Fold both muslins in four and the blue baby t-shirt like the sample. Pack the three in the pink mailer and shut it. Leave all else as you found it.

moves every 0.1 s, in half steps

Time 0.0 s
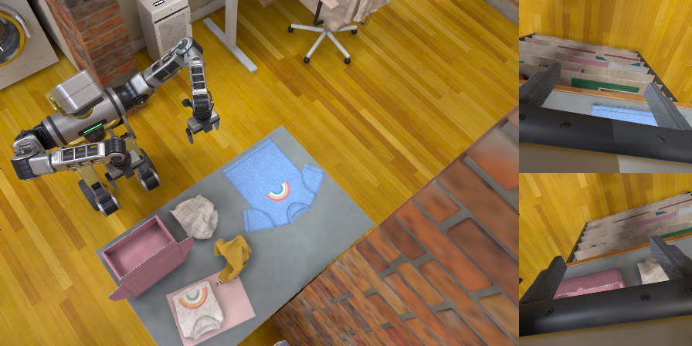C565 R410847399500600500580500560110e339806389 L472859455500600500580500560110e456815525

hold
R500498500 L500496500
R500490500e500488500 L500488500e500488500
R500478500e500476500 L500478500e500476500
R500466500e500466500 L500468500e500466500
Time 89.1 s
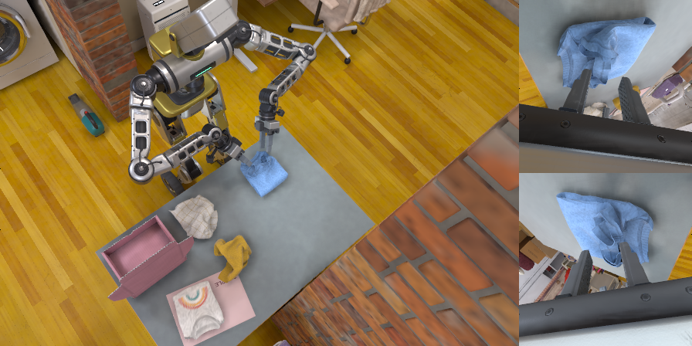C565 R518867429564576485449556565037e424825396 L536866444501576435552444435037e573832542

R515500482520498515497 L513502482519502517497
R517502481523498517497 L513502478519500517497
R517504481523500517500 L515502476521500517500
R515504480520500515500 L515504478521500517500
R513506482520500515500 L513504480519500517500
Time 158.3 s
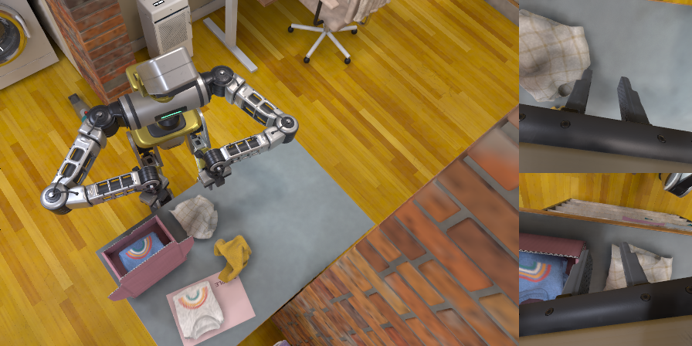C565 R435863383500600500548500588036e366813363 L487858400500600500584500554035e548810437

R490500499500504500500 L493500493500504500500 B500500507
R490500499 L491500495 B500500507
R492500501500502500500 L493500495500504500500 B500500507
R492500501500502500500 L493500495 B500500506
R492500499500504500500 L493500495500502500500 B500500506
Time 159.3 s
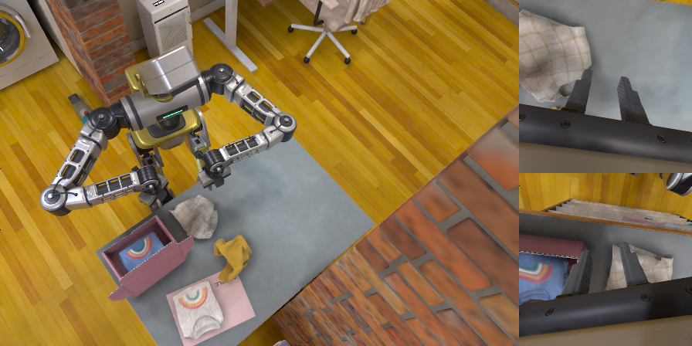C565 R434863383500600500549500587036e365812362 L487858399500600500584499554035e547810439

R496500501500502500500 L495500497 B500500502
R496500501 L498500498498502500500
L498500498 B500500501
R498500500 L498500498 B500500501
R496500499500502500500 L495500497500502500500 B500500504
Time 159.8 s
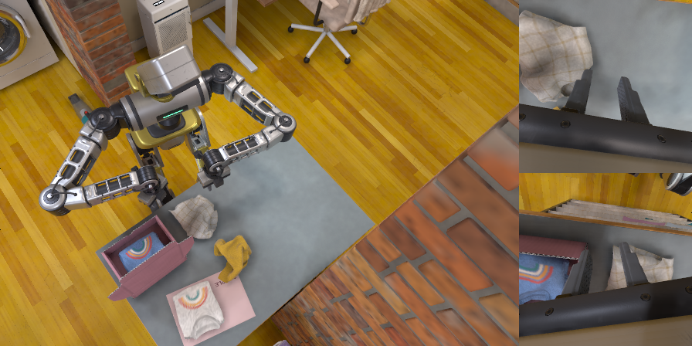C565 R434863384500600500549500587036e365812362 L486858399500600500585500553035e546810439

R492500499 L495500497 B500500508
R492500501500504500500 L493500495500502500500 B500500513
R490500501 L493500495500504500500 B500500516
R488500500500504500500 L491500493500504500500 B500500518
R486500498500506500500 L486500490500504500500e492492489 B500500519
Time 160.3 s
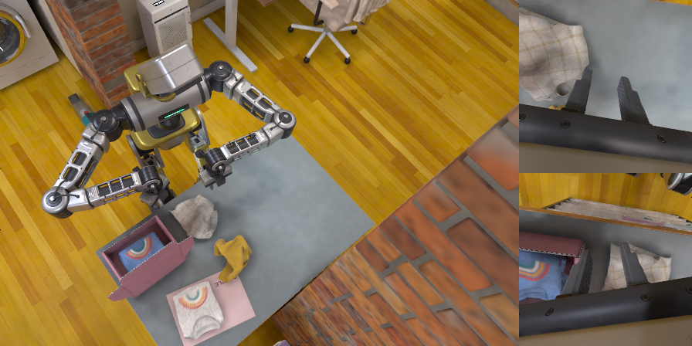C565 R435863384500600500547500588036e367812359 L488858400500600500584500555035e546810442

R484500498500506500500 L486500490500506500500 B500500518
R482500501500506500500 L486500490500506500500 B500500516
R482500501 L486502490500506500500 B500500512
R486500500502504500500 L488500490500506500500 B500500507
R486500500500506500500 L489500492
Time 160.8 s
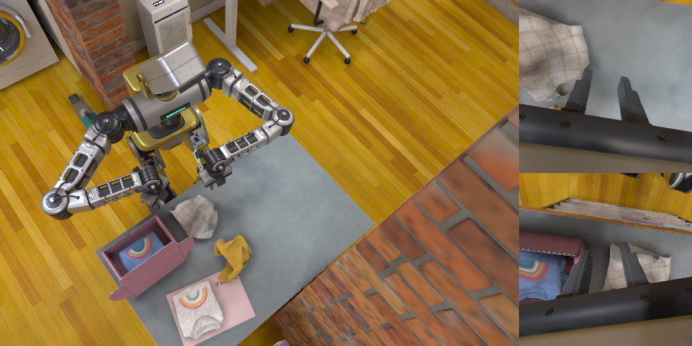C565 R435863383500600500548500588036e367812358 L488858400500600500584500554035e544809444

R488500500 L491500493500504500500
R492500499500502502500 L493500495
R496500501 L495500497
hold
hold
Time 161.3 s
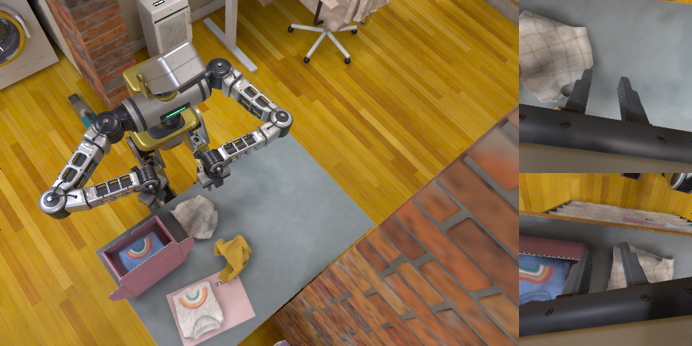C565 R433863384500600500549500587036e366811359 L486858399500600500585500553035e543809443

R504496499500496500500 L502500498500514500500
R508494497500494500500 L502500498500526500500
R510492497500492500500 L502500498500530500500
R508492497500492500500 L501502496500532500500
R508492497500492500500 L503502495500532500500
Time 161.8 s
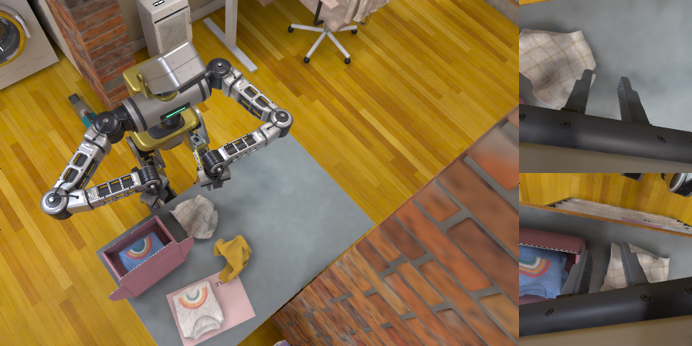C565 R435861383499600500544500590036e368811358 L487858398500600500595500530035e543809443

R510494497500492500500 L503502495500530500500
R510494499500494500500 L503502495500530500500
R508494499500494500500 L501502494500532500500
R506494497500492500500 L501504494500532500500
R506494497500492500500 L503504493500530500500
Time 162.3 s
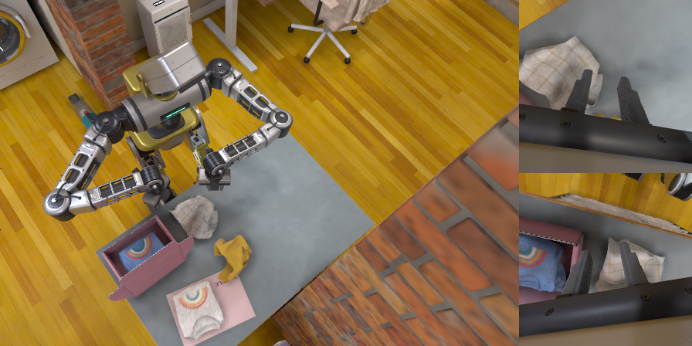C565 R437860382500600500537500593036e370811357 L487859396500600500600500501035e543810442

R506494499500492500500 L503504493500530500500
R506494499500492500500 L503504493500532500500
R506496497500492500500 L503504493500532500500
R506496497500494500500 L503504493500530500500
R506494497500494500500 L501506492500530500500
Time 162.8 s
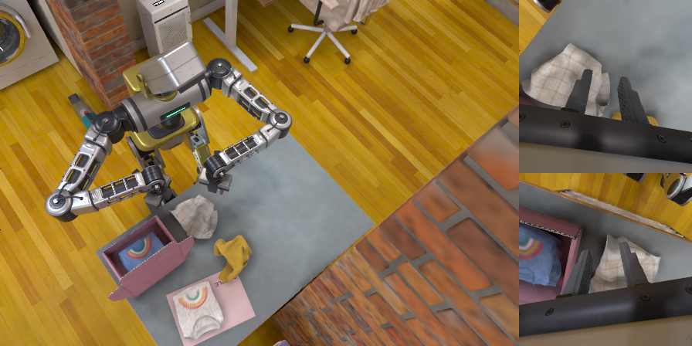C565 R439858382499600500531500595036e372810356 L488860395500600500596500472035e542811442

R506494497500492498500 L501506492500530500500
R506496499500492498500 L503506491500530500500
R506496499500492500500 L503506491500532500500
R506496499500492500500 L501508492500532500500e497494496
R504496497500492500500 L501508492500530500500
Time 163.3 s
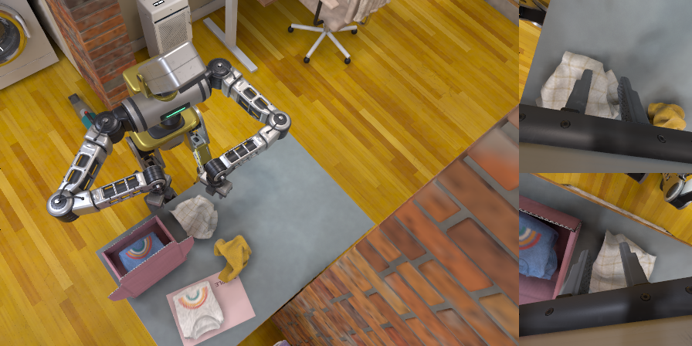C565 R440857381500600500523500597036e373810356 L488862392500600500584500445035e542811441

R504498497500492500500 L503508491500530498500
R504498499500494500500 L502510490500530500500
R504498499500494500500 L501512490500530500500
R502496500500492500500 L501510490498532500500
R502498500500492500500 L501510490498532500500
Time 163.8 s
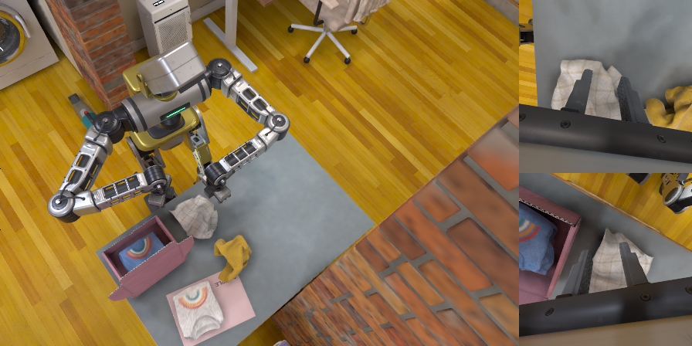C565 R441856381500600500516500599036e374809356 L489865390500600500564500423035e541812440

R502498500500492500500 L502512490500530500500
R502498498500492500500 L502514490500530500500
R502498498500492500500 L501514490500530500500
R502498500500494500500 L501514490500530500500
R502498500500494500500 L501514490500532500500
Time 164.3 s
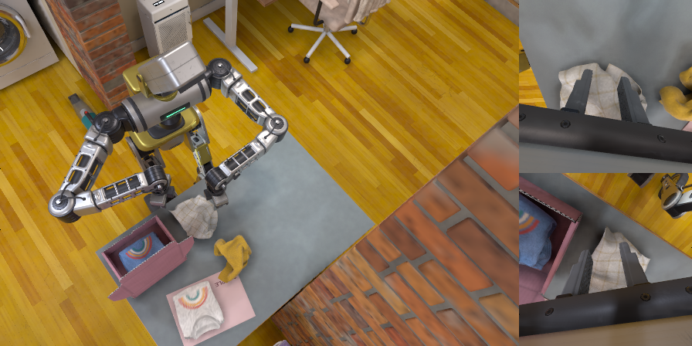C565 R442856381500600500510500600036e375809355 L489869387500600500539500408035e539813439

R502500500500492500500 L500516488500532500500
R502500500500492500500 L500516488500530500500
R500500500500492500500 L500516488500530500500
R500500500500494500500 L500520488500528500500
R500500500500496500500 L498540484500518500500
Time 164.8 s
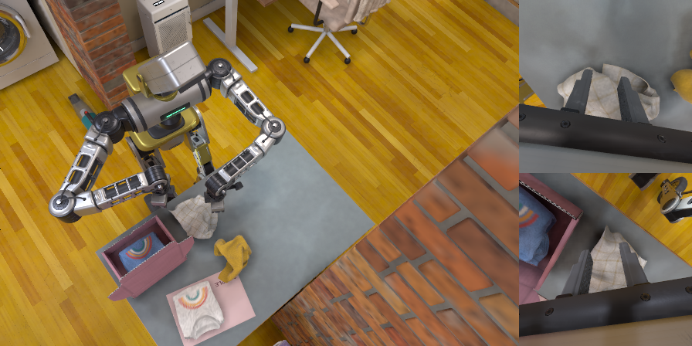C565 R442856381500600500503500600036e375809355 L489874383500600500512500401035e537815437

L495554482
L496538488
L497514496
hold
hold
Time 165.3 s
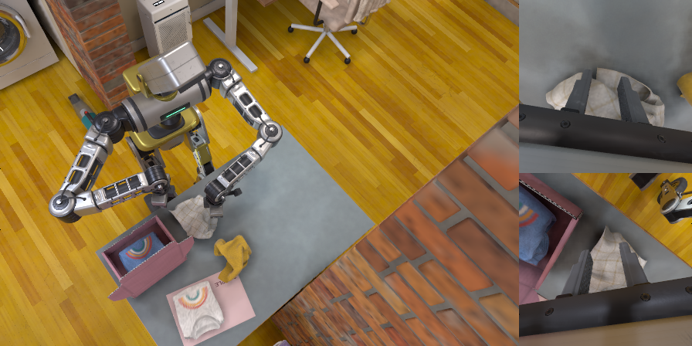C565 R442856381500600500503500600036e375809355 L488881381500600500511500401035e535819436

L502512500e500500500
L502526500e500504502
L500530500
L500530502
L500518500
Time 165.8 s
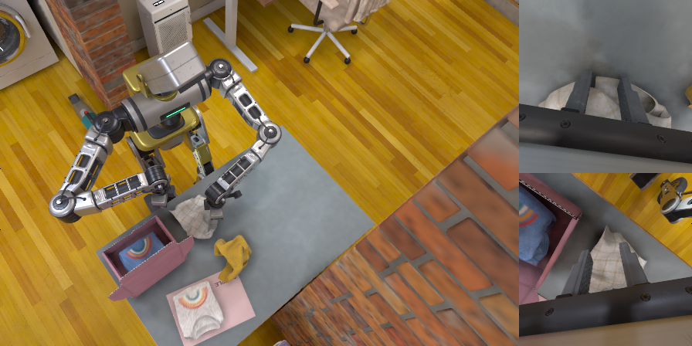C565 R442856381500600500503500600036e375809355 L489887381500600500511500401034e535821436

hold
hold
L501506504500500500493
L501506506500500500490
L499506508502500500494
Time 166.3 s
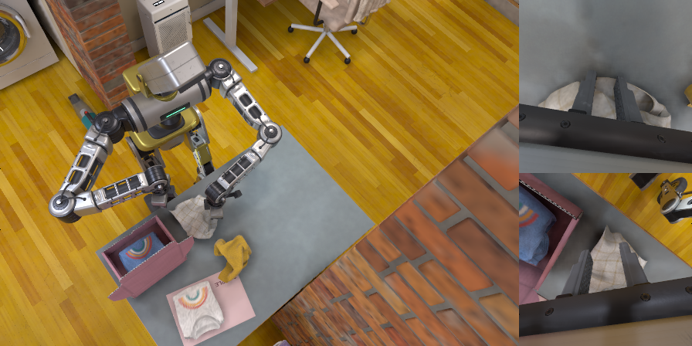C565 R442856381500600500503500600036e375809355 L489887381500600499511499401023e535821437

L499506510502500500490
L500506512
L500506512502500500495
L500506512
L500506512504500499496
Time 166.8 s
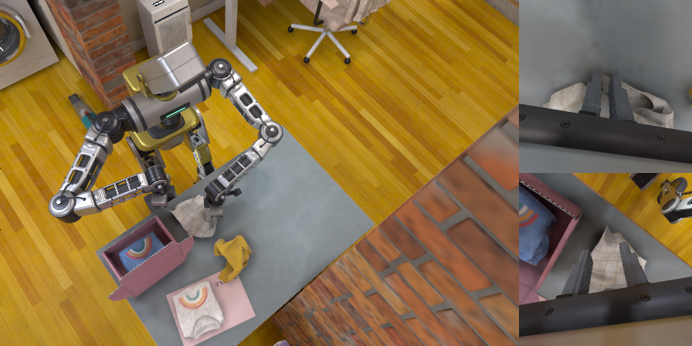C565 R442856381500600500503500600036e375809355 L488887383500600498511498401008e536821437

L500506512
L500508512
L500508512
L499506510502500500495
hold
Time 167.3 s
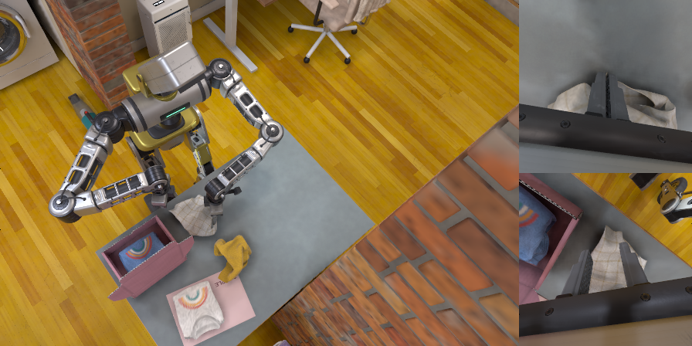C565 R442856381500600500503500600036e375809355 L488887385500600499511499401003e537821438

L499506506
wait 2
L509484517
L518462526
L524446523
L521448521
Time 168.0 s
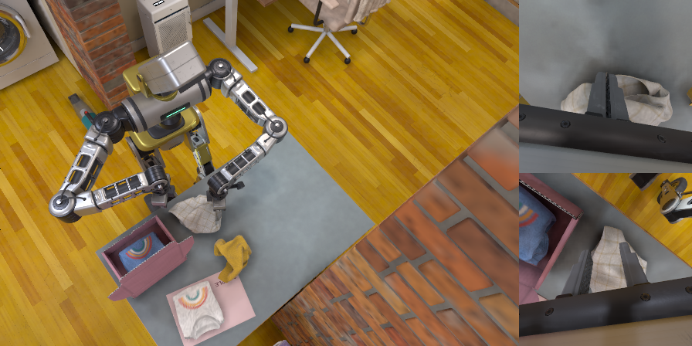C565 R442856381500600500503500600036e375809355 L491880389500600499511499401003e541818441

L514468514
hold
hold
hold
hold
hold
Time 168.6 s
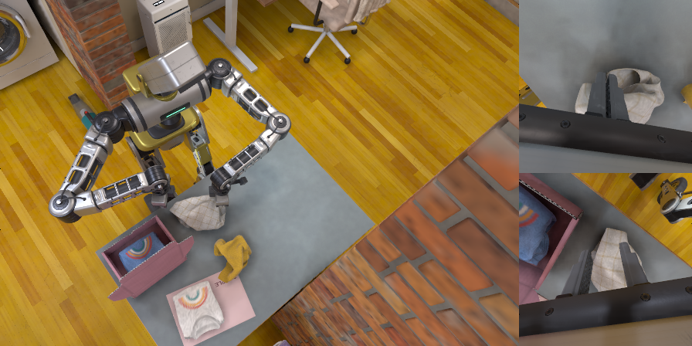C565 R442856381500600500503500600036e375809355 L493876390500600500511500401003e543816443

L522472511498496502500
L544444522497492505500
L552434527495490505500
L548436525494490503500
L546436522496490503500e529466546
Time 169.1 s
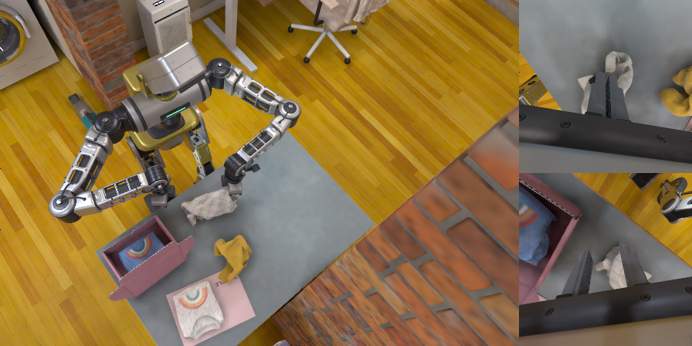C565 R442856381500600500503500600036e375809355 L504861396497600495519496402003e551810453

L546434522497490505500e527466547
L543434520495490505500e523472549
L539434518494488503500e519472544
L537432517494488503500
L537432515493488505500
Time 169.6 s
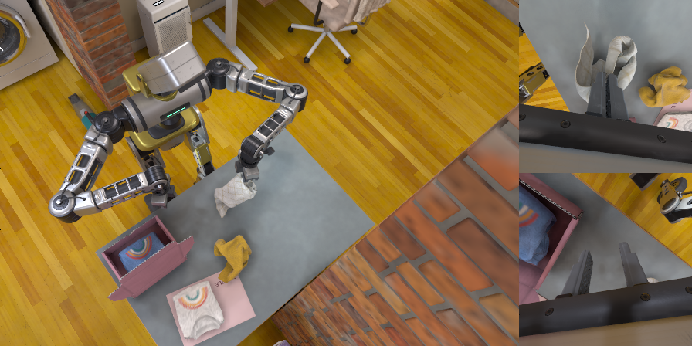C565 R442856381500600500503500600036e375809355 L516842401494599489529491405003e557802466

L537432515493486505500
L534430513492486503500
L532430511492488503500
L532430511492486503500
L532430511492486503500
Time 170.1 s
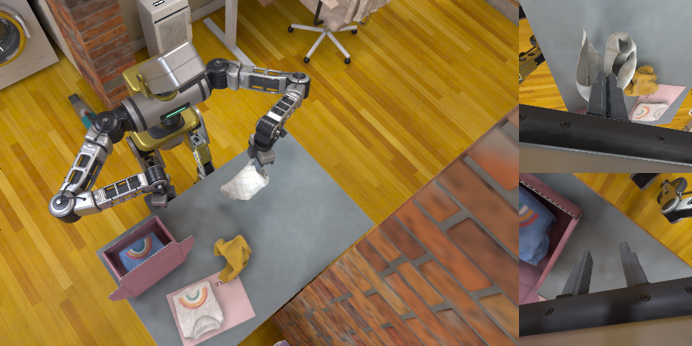C565 R442856381500600500503500600036e375809355 L525823405492598481541486410003e559796475

L530430512491486505500e500472524
L530430510491486505500e500474524
L527428508490488503500e496472517
L525428506492488503500
L525426506492486503500
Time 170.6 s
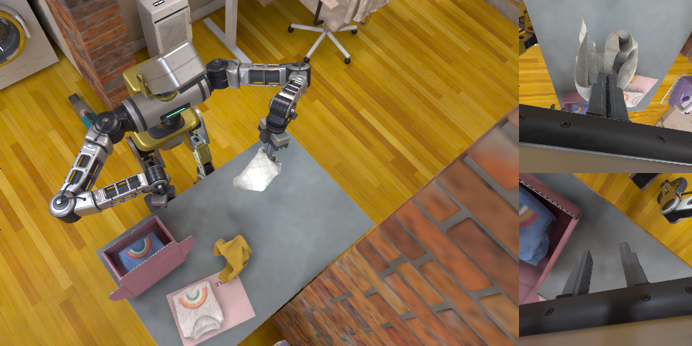C565 R442856381500600500503500600036e375810355 L532804407491596472553481417003e558789480

L523426505492486503500
L519430503492488503500
L510458502494492503500
L504486501
L502500500
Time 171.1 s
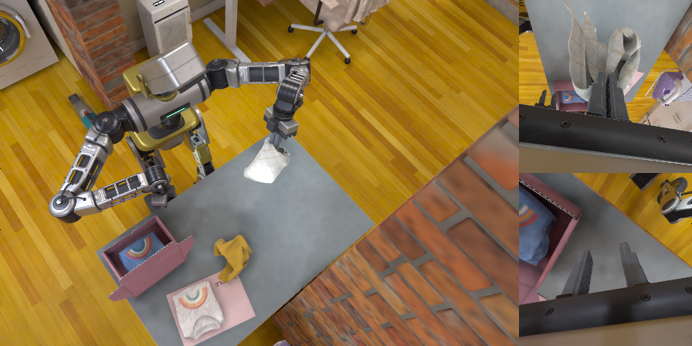C565 R442856381500600500503500600036e375810355 L536792408491594467559478422003e557784481

hold
hold
hold
hold
hold
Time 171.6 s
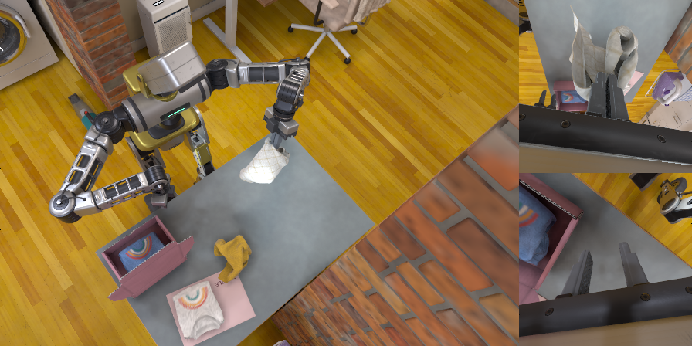C565 R442856381500600500503500600036e375810355 L536792408491594467559478422003e557785481

hold
hold
hold
hold
hold
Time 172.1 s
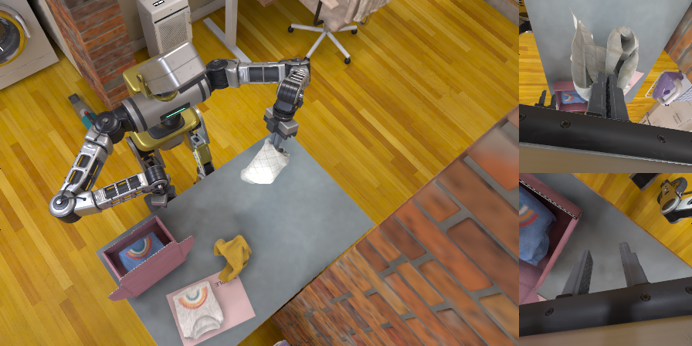C565 R442856381500600500503500600036e375810355 L536792408491594467559478422003e557785480

hold
hold
hold
hold
hold
